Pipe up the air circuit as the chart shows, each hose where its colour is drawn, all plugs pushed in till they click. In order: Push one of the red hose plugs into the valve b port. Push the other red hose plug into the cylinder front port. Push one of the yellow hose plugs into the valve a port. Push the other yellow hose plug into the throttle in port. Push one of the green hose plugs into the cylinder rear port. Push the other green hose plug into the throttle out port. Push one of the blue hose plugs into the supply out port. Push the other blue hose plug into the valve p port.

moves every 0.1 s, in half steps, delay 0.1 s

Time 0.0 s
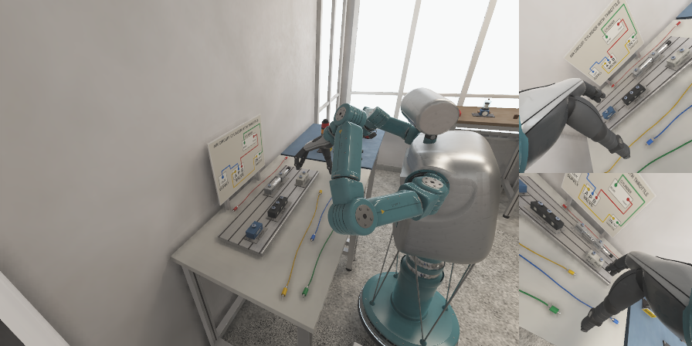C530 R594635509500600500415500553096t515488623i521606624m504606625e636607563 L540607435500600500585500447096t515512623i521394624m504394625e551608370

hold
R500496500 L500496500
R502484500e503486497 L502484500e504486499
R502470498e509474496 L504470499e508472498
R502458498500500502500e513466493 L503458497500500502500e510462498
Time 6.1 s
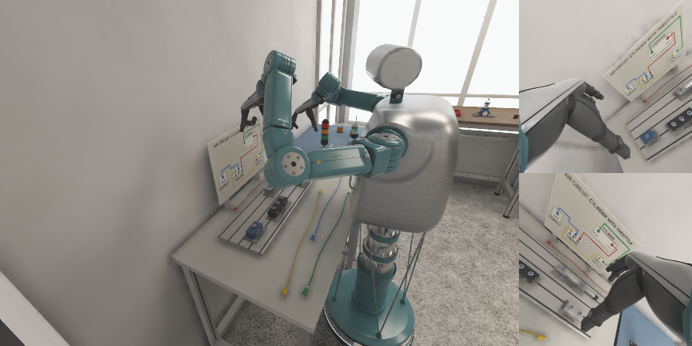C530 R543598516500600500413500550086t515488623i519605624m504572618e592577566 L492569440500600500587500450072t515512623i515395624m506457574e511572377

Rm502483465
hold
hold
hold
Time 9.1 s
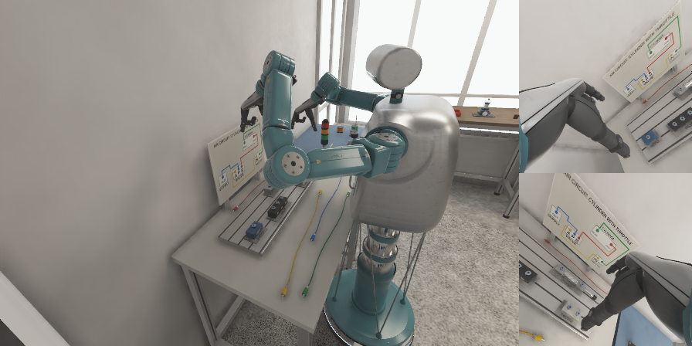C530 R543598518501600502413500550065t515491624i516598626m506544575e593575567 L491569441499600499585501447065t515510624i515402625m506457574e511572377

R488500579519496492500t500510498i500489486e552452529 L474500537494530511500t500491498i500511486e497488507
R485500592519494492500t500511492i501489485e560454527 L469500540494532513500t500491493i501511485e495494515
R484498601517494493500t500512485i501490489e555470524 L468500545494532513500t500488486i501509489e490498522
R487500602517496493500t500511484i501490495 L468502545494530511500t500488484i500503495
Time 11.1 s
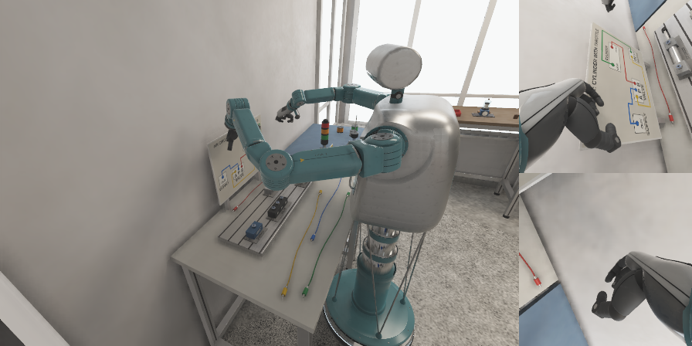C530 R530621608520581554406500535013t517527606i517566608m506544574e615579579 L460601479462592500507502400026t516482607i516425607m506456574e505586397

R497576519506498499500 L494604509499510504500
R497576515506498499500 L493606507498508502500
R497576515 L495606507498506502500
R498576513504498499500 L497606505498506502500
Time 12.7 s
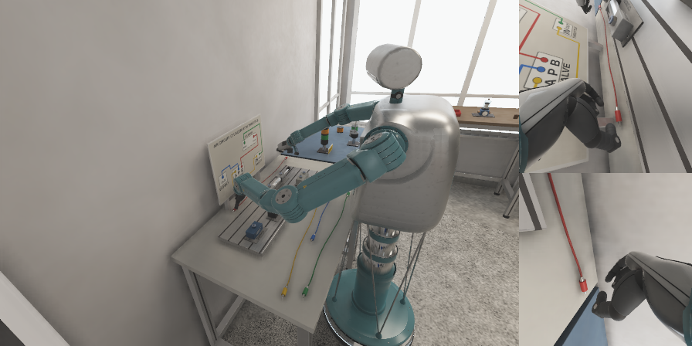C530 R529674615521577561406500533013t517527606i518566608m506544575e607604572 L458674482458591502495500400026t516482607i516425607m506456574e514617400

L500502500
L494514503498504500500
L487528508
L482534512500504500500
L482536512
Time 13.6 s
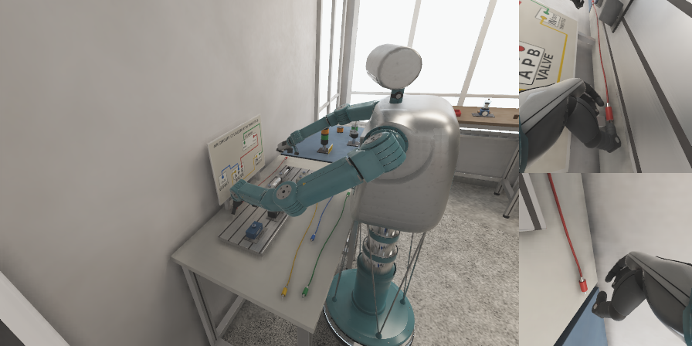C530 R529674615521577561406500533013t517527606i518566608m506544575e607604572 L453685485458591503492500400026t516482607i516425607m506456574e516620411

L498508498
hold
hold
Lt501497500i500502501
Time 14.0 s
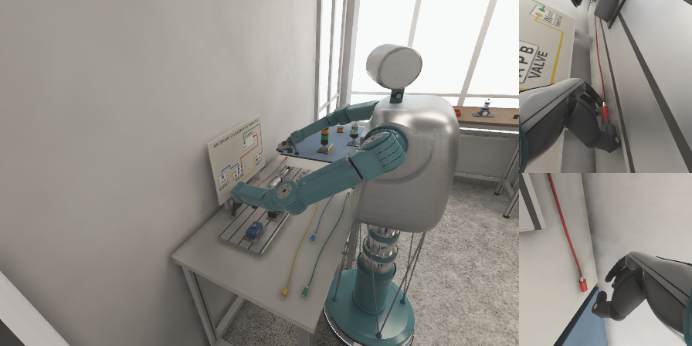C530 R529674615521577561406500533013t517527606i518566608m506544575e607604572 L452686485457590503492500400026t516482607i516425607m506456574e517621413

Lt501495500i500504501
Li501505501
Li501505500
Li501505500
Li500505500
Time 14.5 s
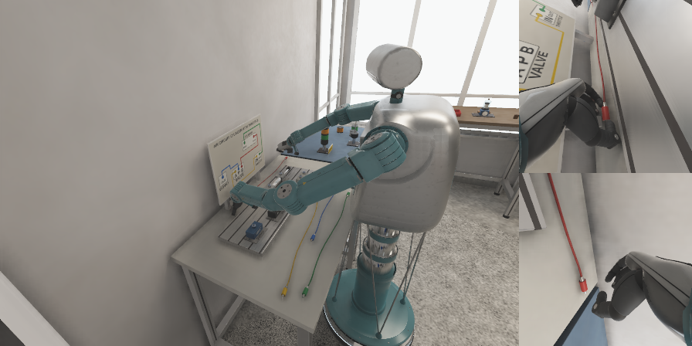C530 R529674615521577561406500533013t517527606i518566608m506544575e607604572 L452686486457590503492500400019t517477607i517429608m506456574e517621413

Lt500498500i500505500
Lt500497500i500505501
Lt501496500i501505501
Lt500499500i500500501
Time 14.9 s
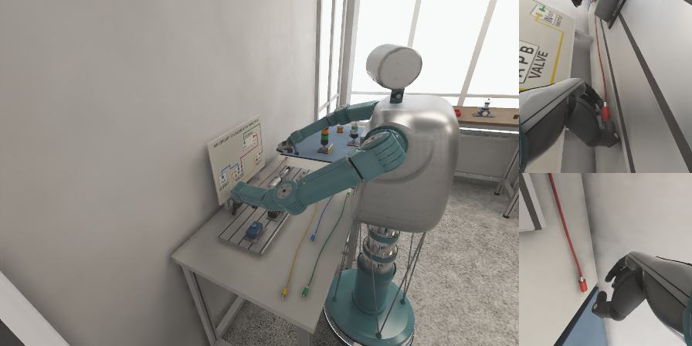C530 R529674615521577561406500533013t517527606i518566608m506544575e607604572 L452686486457590503492500400015t517475607i517434607m506456574e517621413

Lt500499499i500501499
Lt500497498i501503498m500500497
Lt500495498i501505498
Li501505498m500500497
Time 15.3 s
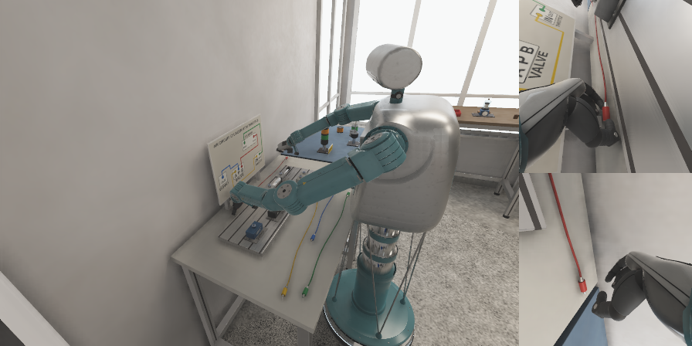C530 R529674615521577561406500533013t517527606i518566608m506544575e607604572 L452686485457590503492500400013t517474606i518435607m506456574e517621413

Lt501495498i501507498m500500497
Lm500500497
Lm500500497
Lt500496499m500500497
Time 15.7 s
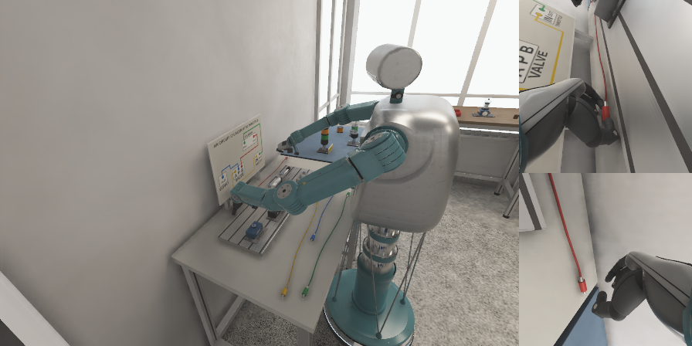C530 R529674615521577561406500533013t517527606i518566608m506544575e607604572 L452686485457590503492500400012t518472606i518436607m506456569e517621413

L502496500
L504486499m500500497
L511468496t500497498i501506498m500500497
L524454489t499499499i500504499
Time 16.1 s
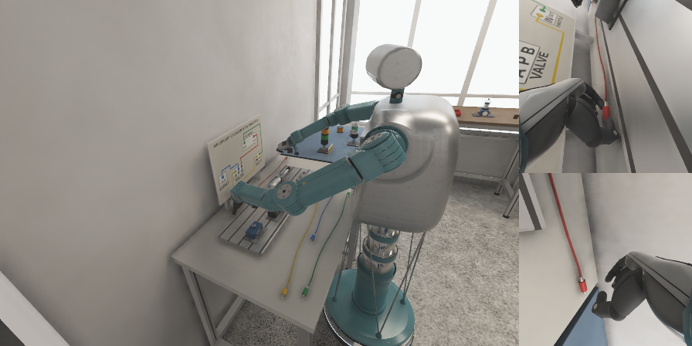C530 R529674615521577561406500533013t517527606i518566608m506544575e607604572 L453685485458590503492500400011t518472607i518436607m506456566e516620411

L550456486500494500500i500503499m500499499
L572468484500486498500m500499501
L587488486500478498500t500498498i501504498
L587504488502472498500i501505498
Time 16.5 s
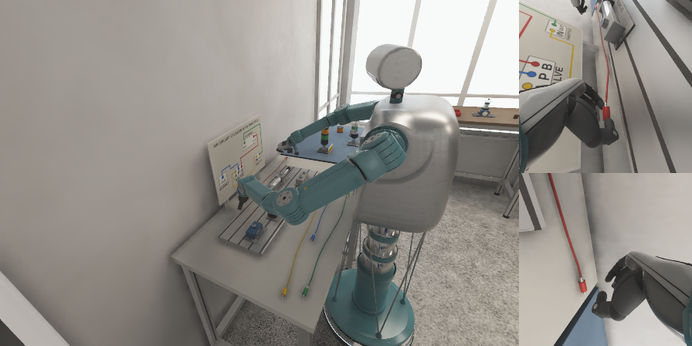C530 R529674615521577561406500533013t517527606i518566608m506544575e607604572 L463677482457590501497499400012t517473607i517435608m506456564e516619398

L566514492502476500500t500497498i501506498m500500499
L538522495500484500500t500496498m500500498
L518522499500492500500i501507497
L506516501t500498499i501504498
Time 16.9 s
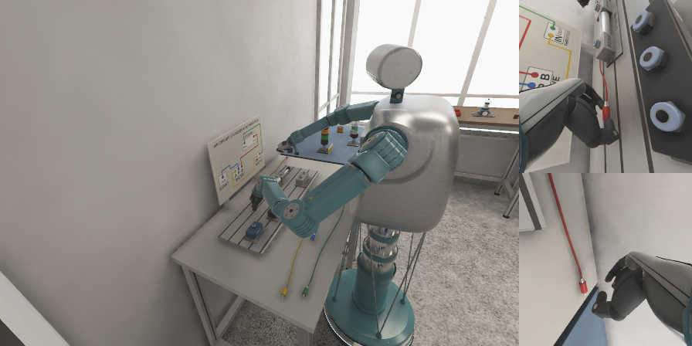C530 R529674615521577561406500533013t517527606i518566608m506544575e607604572 L477679480458590494513500401012t517472606i518436608m506455564e521625391

L500508500t500499500i500502500m500500501
Lt500501500i500499500
Lt500502500i500499500
Lt500503500i500498500
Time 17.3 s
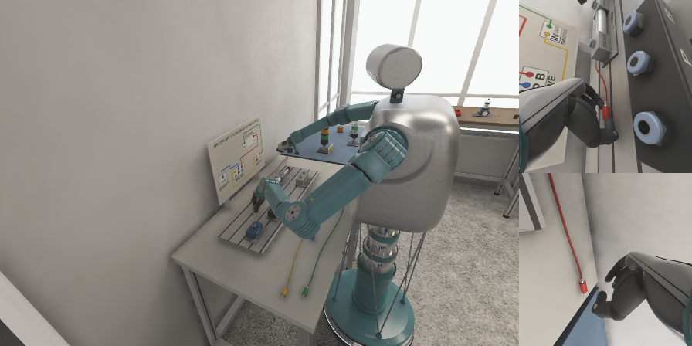C530 R529674615521577561406500533013t517527606i518566608m506544575e607604572 L477681480458590494515500401013t517473607i517435608m506455564e522627392

Lt500503500i500498500
L500502500t499506501i499493500m500500502
Lt498509500i499489500m500501505
Lt498509500i499489500m500501507
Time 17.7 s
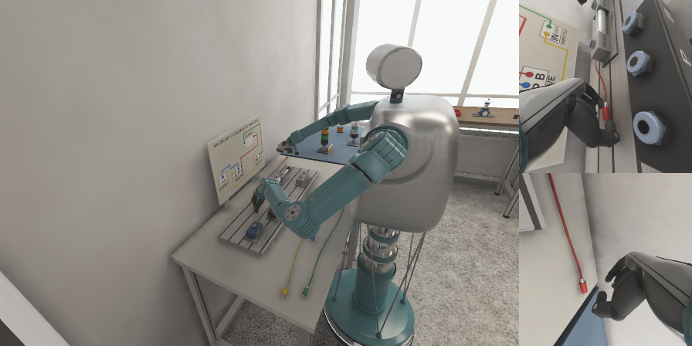C530 R529674615521577561406500533013t517527606i518566608m506544575e607604572 L478681480458590494515500401018t517476607i517433607m506455565e522627392

Lt499507500i499491500m500501507
L500500500t501502499
L500490500t501499500i499500500m500500503
L500480500500496500500t501496499i500505499m500500501
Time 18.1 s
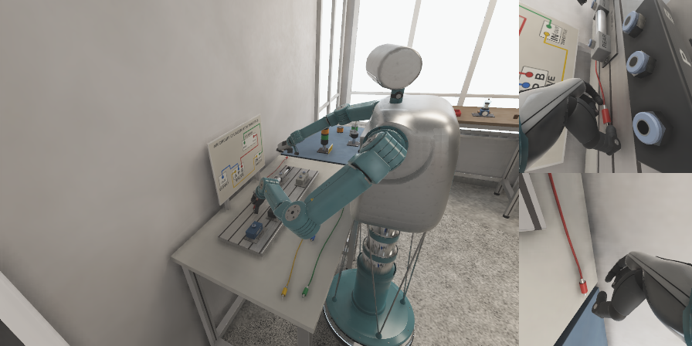C530 R529674615521577561406500533013t517527606i518566608m506544575e607604572 L478681480458590494514500401031t515485607i516421607m506457573e522627392

L498474502498488502500t500494499i501508499m500500497
L500476502495480505500t500494499i501507499
L500482502495470507500t501496500i500502501m500500501
L502488502495464507500i500504501
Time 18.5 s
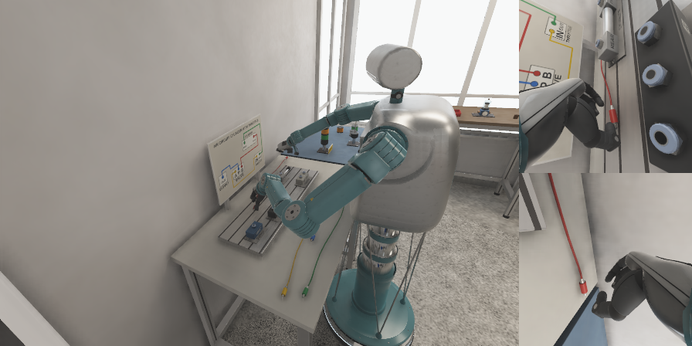C530 R529674615521577561406500533013t517527606i518566608m506544575e607604572 L477677480457590489522499403022t516479606i517428606m506456571e522627393

L502490502494464509500i500504501
L503488504494464509500t500499500e506510542
L501490504494464509500t500497500i500503500e504508544
L500490502493464507500t500496500
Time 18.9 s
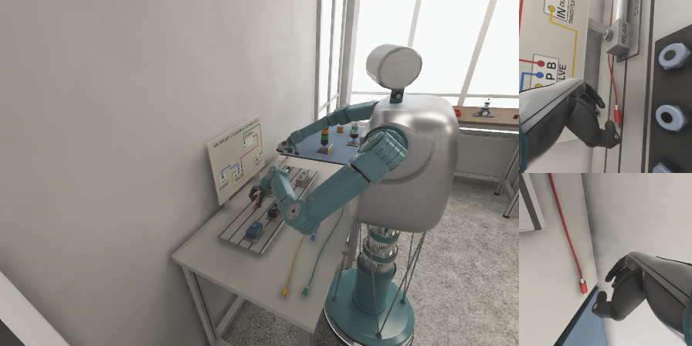C530 R529674615521577561406500533013t517527606i518566608m506544575e607604572 L478674480457587474547497412018t517477606i517432607m506457574e524630400

L502492502493462507500t500501500
L500488502494462509500t500499499i500503499m500500499
L500490502492464510500t500499500i500500501m500500501
L500490502491464508500i500502500m500500499
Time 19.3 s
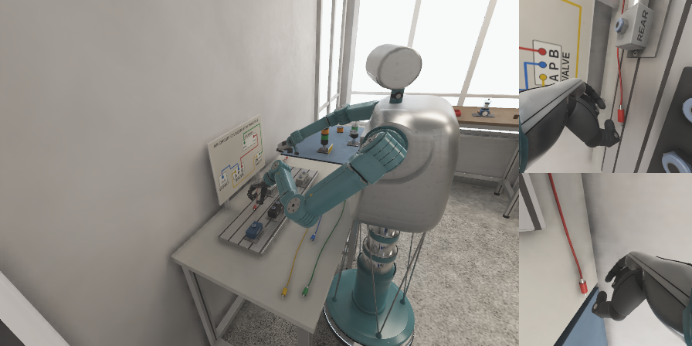C530 R529674615521577561406500533013t517527606i518566608m506544575e607604572 L478672480462583459570497429016t517475606i517433607m506457574e525632410

L500490502493464507500i500499501m500500501
L498490502494466509500t501499500
L498492502495472507500i500499500
L500496502497480505500
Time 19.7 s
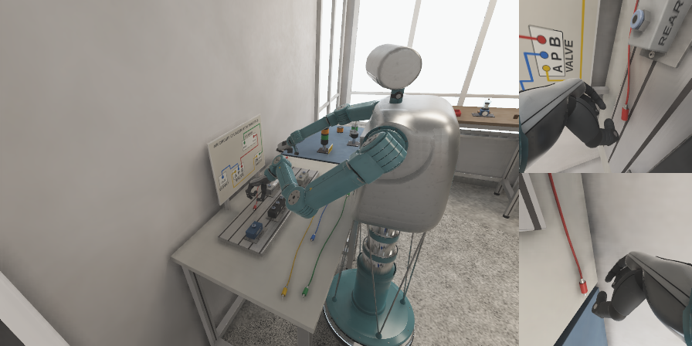C530 R529674615521577561406500533013t517527606i518566608m506544575e607604572 L478670479469578446586499450013t517473606i517434608m506457574e527632422

L500498500498488502500
L500498500
hold
hold
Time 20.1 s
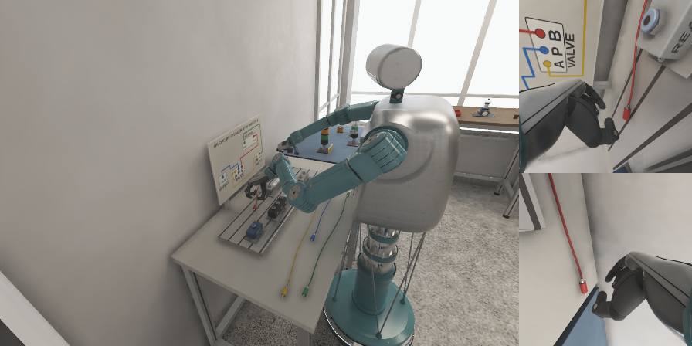C530 R529674615521577561406500533013t517527606i518566608m506544575e607604572 L479669479474577442591500459013t518473606i517433608m506457574e528631426

R502510502500502500500 L499506496504506497500
R504520501500504500500 L499516494509512494500
R504532501500504498500 L499528492513516493500
R502540502500506500500 L499538492515516493500
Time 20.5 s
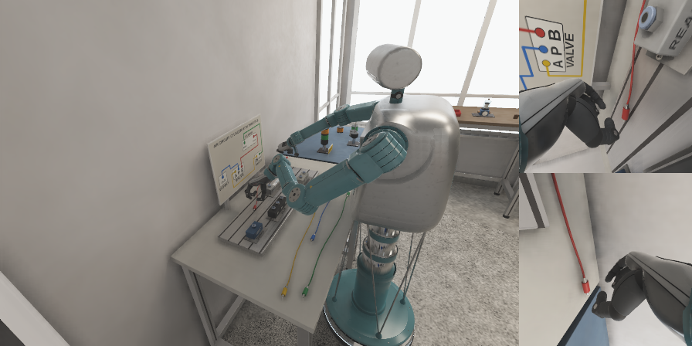C530 R529676615522577560406500535013t517527606i518566608m506544575e606605571 L478670479473579445589499455013t518473606i517433608m506457574e528632423

R502542502500504500500 L497544496511512496500
R500534502 L500542498
R500524500 L500530498
R500518498 L500518500e498498500
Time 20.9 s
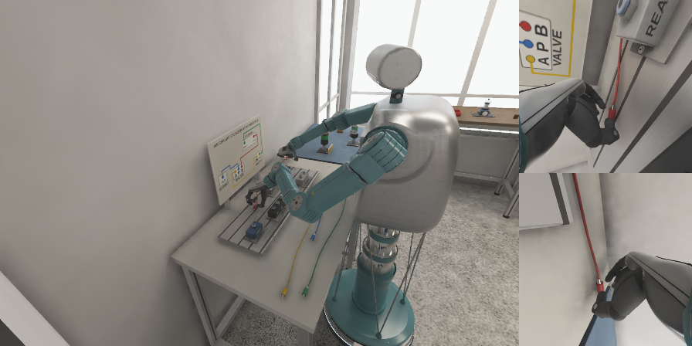C530 R530684616524577560407500537013t517527606i518566608m506544575e603610567 L478679478471584453585500448013t518473606i517433608m506457574e530635417

L500510500
R500502500
hold
Rt500502500i500497500 Lt500498500i500502500
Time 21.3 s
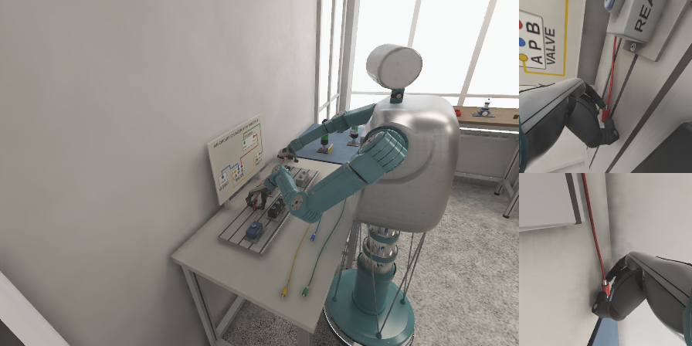C530 R530686616524577560407500537013t517527606i518567608m506544575e602611566 L478681478471584454585501448013t518473606i517434607m506457574e529635417

Rt500505500i500495500 Lt500495500i500505500
hold
Ri501495500
Ri501495500 Li500504501
Rt500501500 Li500504501
